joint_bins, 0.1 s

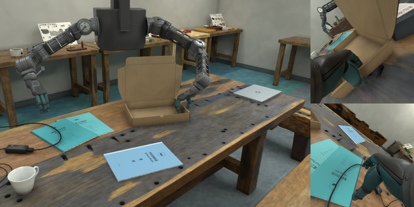R joints 9 61 1 85 78 -64 -31, 530 -535 150, -1 -1 -100, 92 39 -1, 90, tips 15 -6 124, 21 100 125, 4 99 125, -12 100 122. L joints 57 48 -78 73 112 -69 -93, 512 256 29, -1 0 -100, 25 97 -1, 27, tips 15 -26 124, 21 -68 125, 4 -68 125, -13 -69 121. Torso joints 338. Base. Camera 1940 -470 711, -87 33 -38, 35 94 3

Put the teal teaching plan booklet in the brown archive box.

131 125 124 124 125 131 124 240 128 128 128 128 128 128 128 128 128 128 128 128 130 131 129 133 128 126 133 89 128 128 128 128 128 128 128 128 128 128 128 128 128 128 128 128
